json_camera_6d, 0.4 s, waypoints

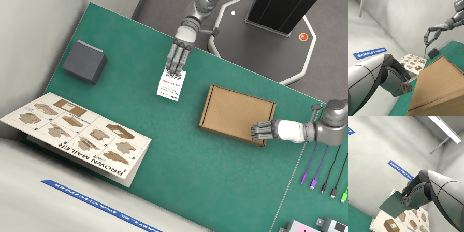R 7 -152 1274, -38 90 23, -12 20 -97, 0, tips 18 45 134, 25 57 135, 6 57 136, -11 54 130. L 280 52 1290, -67 19 72, 74 17 65, 14, tips 16 -36 135, 25 -65 135, 6 -66 135, -11 -66 131. Base. Camera 1414, 0 -14 -99
{"right": {"position": [0.007, -0.152, 1.274], "rotation": [0.916, 0.400, -0.033, -0.120, 0.195, -0.973], "gripper": 0.000, "thumb": [0.018, 0.045, 0.134], "index": [0.025, 0.057, 0.135], "middle": [0.006, 0.057, 0.136], "ring": [-0.011, 0.054, 0.130]}, "left": {"position": [0.280, 0.052, 1.290], "rotation": [-0.004, -0.966, 0.258, 0.742, 0.170, 0.649], "gripper": 0.014, "thumb": [0.016, -0.036, 0.135], "index": [0.025, -0.065, 0.135], "middle": [0.006, -0.066, 0.135], "ring": [-0.011, -0.066, 0.131]}, "base": [0.000, 0.000, 0.000]}

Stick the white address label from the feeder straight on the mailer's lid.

{"right": {"position": [0.095, -0.111, 1.271], "rotation": [0.929, 0.369, -0.031, -0.115, 0.209, -0.971], "gripper": 0.001, "thumb": [0.017, 0.056, 0.130], "index": [0.023, 0.050, 0.133], "middle": [0.006, 0.052, 0.134], "ring": [-0.011, 0.053, 0.131]}, "left": {"position": [0.280, 0.052, 1.290], "rotation": [-0.004, -0.966, 0.258, 0.742, 0.170, 0.648], "gripper": 0.014, "thumb": [0.016, -0.036, 0.134], "index": [0.025, -0.065, 0.135], "middle": [0.006, -0.066, 0.136], "ring": [-0.011, -0.066, 0.131]}, "base": [0.000, 0.000, 0.000]}
